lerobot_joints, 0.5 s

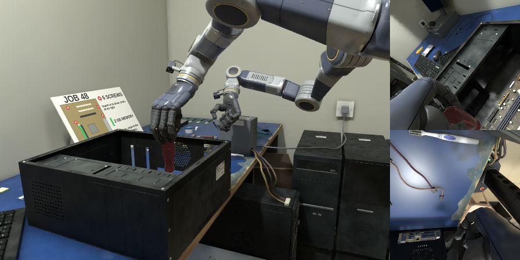R joints 73 58 -61 68 96 -104 132, 480 -353 172, 50 83 -24, -52 6 -85, 8, tips 18 31 106, 18 63 108, 7 44 74, -10 40 66, -21 39 59. L joints -5 105 -115 67 83 -94 124, 554 19 213, 1 1 -100, -58 -82 -1, 22, tips 16 -30 124, 22 -66 125, 4 -68 125, -12 -59 120, -28 -65 109. Torso joints 663. Base. Camera 341 743 411, 19 -95 -24, -98 -19 -2
{"right_j1.pos": 72.7, "right_j2.pos": 58.4, "right_j3.pos": -61.3, "right_j4.pos": 68.5, "right_j5.pos": 95.7, "right_j6.pos": -104.3, "right_j7.pos": 131.6, "right_grip.pos": 8, "right_thumb_x.pos": 17.9, "right_thumb_y.pos": 30.7, "right_thumb_z.pos": 106.2, "right_index_x.pos": 17.8, "right_index_y.pos": 63.4, "right_index_z.pos": 107.8, "right_middle_x.pos": 6.5, "right_middle_y.pos": 43.6, "right_middle_z.pos": 73.8, "right_ring_x.pos": -9.7, "right_ring_y.pos": 40.2, "right_ring_z.pos": 66.0, "right_little_x.pos": -21.3, "right_little_y.pos": 39.0, "right_little_z.pos": 59.4, "left_j1.pos": -5.0, "left_j2.pos": 105.4, "left_j3.pos": -115.3, "left_j4.pos": 67.2, "left_j5.pos": 82.6, "left_j6.pos": -94.0, "left_j7.pos": 123.6, "left_grip.pos": 23, "left_thumb_x.pos": 16.2, "left_thumb_y.pos": -29.9, "left_thumb_z.pos": 123.9, "left_index_x.pos": 21.7, "left_index_y.pos": -65.5, "left_index_z.pos": 124.6, "left_middle_x.pos": 4.5, "left_middle_y.pos": -67.9, "left_middle_z.pos": 125.0, "left_ring_x.pos": -12.4, "left_ring_y.pos": -58.5, "left_ring_z.pos": 120.0, "left_little_x.pos": -27.9, "left_little_y.pos": -65.0, "left_little_z.pos": 108.9, "t1.pos": 663.2, "forward.pos": 0.0, "left.pos": 0.0, "turn_left.pos": 0.0}

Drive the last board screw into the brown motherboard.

{"right_j1.pos": 72.8, "right_j2.pos": 58.3, "right_j3.pos": -61.3, "right_j4.pos": 68.8, "right_j5.pos": 95.7, "right_j6.pos": -104.3, "right_j7.pos": 131.8, "right_grip.pos": 9, "right_thumb_x.pos": 18.0, "right_thumb_y.pos": 30.6, "right_thumb_z.pos": 106.2, "right_index_x.pos": 18.4, "right_index_y.pos": 62.9, "right_index_z.pos": 107.9, "right_middle_x.pos": 6.5, "right_middle_y.pos": 43.7, "right_middle_z.pos": 73.6, "right_ring_x.pos": -9.7, "right_ring_y.pos": 40.2, "right_ring_z.pos": 66.2, "right_little_x.pos": -20.9, "right_little_y.pos": 39.2, "right_little_z.pos": 59.0, "left_j1.pos": -16.4, "left_j2.pos": 95.6, "left_j3.pos": -114.3, "left_j4.pos": 36.5, "left_j5.pos": 91.3, "left_j6.pos": -111.2, "left_j7.pos": 142.6, "left_grip.pos": 7, "left_thumb_x.pos": 20.5, "left_thumb_y.pos": -66.8, "left_thumb_z.pos": 105.9, "left_index_x.pos": 20.1, "left_index_y.pos": -47.2, "left_index_z.pos": 118.4, "left_middle_x.pos": 5.2, "left_middle_y.pos": -49.0, "left_middle_z.pos": 116.3, "left_ring_x.pos": -12.4, "left_ring_y.pos": -58.4, "left_ring_z.pos": 120.0, "left_little_x.pos": -27.8, "left_little_y.pos": -65.6, "left_little_z.pos": 108.9, "t1.pos": 662.9, "forward.pos": 0.0, "left.pos": 0.0, "turn_left.pos": 0.0}
